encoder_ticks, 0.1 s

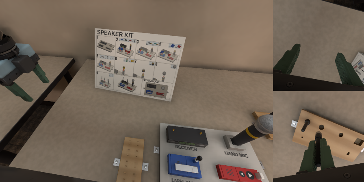R joints 123 68 -84 72 -92 98 -31, 532 -559 160, 1 0 -100, 58 -82 0, 9. L joints 133 73 -85 120 102 -103 -42, 415 360 212, 0 0 -100, 100 0 0, 69. Torso joints 365. Base. Camera 207 10 484, 66 9 -75, 13 -99 0
3446,2819,1087,2863,1007,3159,1690,9,3560,2879,1077,3409,3206,878,1574,69,365,0,0,2048

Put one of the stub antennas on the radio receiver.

3471,2803,1106,2906,1014,3203,1576,0,3561,2879,1077,3409,3206,878,1573,69,365,0,0,2048
